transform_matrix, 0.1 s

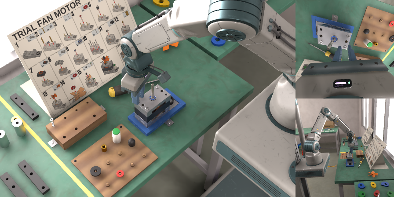R 424 269 115, 0 0 -100, -31 95 0, 20. Base. Camera -169 802 1117, 45 -43 -78, -69 -72 0
matrix: -0.951 -0.308 -0.001 0.424 -0.308 0.951 0.005 0.269 -0.001 0.005 -1.000 0.115; gripper: 0.020
base: 0.000 0.000 0.000

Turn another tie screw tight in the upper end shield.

matrix: -0.953 -0.304 -0.001 0.424 -0.304 0.953 0.005 0.269 -0.001 0.005 -1.000 0.141
